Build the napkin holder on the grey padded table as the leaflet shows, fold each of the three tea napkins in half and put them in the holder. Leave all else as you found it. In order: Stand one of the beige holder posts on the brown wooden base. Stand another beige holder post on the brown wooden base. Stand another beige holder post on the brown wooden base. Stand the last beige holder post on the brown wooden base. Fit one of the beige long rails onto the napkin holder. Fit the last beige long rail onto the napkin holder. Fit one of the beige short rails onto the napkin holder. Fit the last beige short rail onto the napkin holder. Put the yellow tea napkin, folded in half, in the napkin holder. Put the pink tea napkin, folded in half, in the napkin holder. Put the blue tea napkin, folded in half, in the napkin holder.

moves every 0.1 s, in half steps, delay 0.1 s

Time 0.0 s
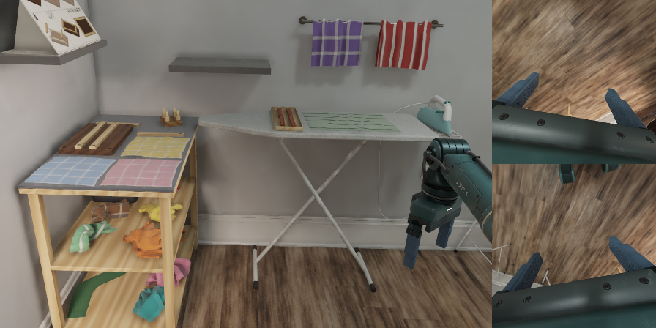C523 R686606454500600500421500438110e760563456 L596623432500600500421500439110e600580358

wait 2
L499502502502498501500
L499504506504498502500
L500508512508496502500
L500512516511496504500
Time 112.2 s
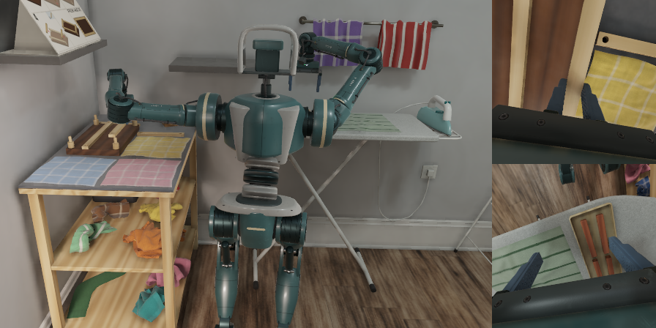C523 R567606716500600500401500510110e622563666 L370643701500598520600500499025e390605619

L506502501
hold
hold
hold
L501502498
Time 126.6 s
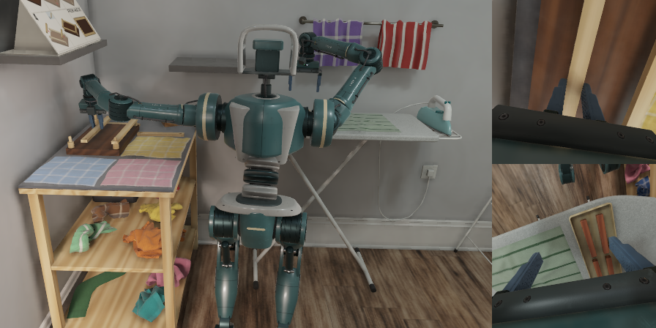C523 R567606716500600500401500510110e622563666 L340650702500597523600500499025e388607631

L479474500
L475478500
L472482501
L470490500
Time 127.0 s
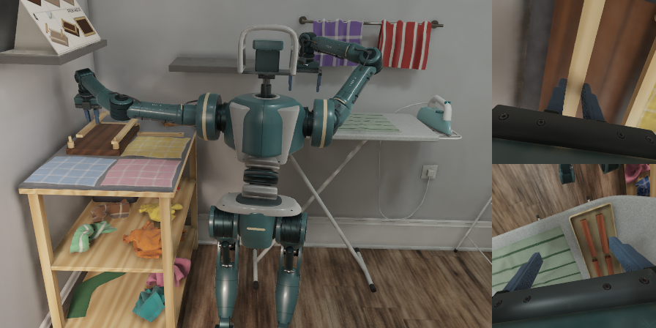C523 R567606716500600500401500510110e622563666 L336644702500597523600500499025e387608636

L468496501
L465498501
L468500501
L475504500
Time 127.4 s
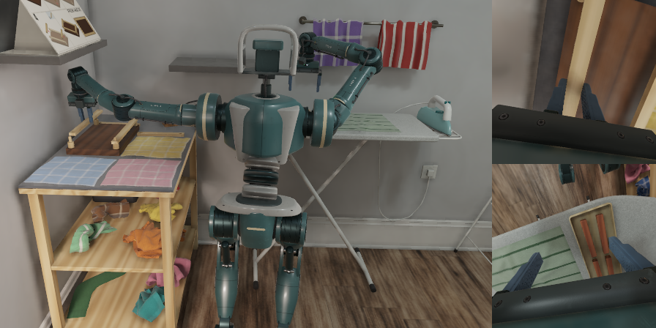C523 R567606716500600500401500510110e622563666 L328642702500597523600500499025e387610646

L482506499
L488504500500500500500
hold
hold
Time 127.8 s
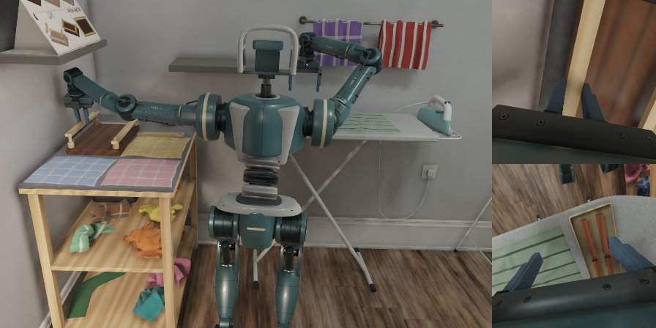C523 R567606716500600500401500510110e622563666 L325644702501597523600500499025e388613655

hold
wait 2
L498500499
L496500500
L497502501
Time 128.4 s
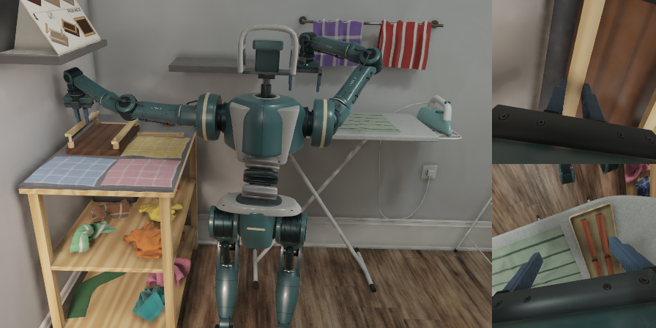C523 R567606716500600500401500510110e622563666 L325644702500597523600500499025e388613656

L499502502
L498502499
L500504500
L500504500
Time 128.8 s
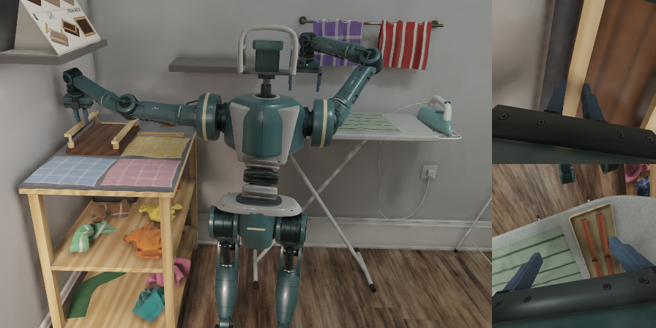C523 R567606716500600500401500510110e622563666 L324644702500597523600500499025e389613657

L500504500
L500504500
L500506500
L500506500
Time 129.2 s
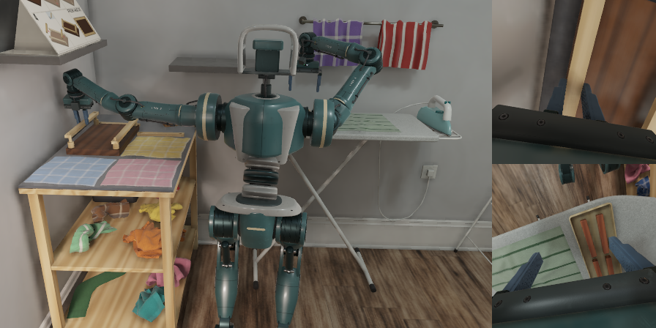C523 R567606716500600500401500510110e622563666 L324645702500597523600500499025e388613656

L500506500
L500506500
L500506500
L500506500
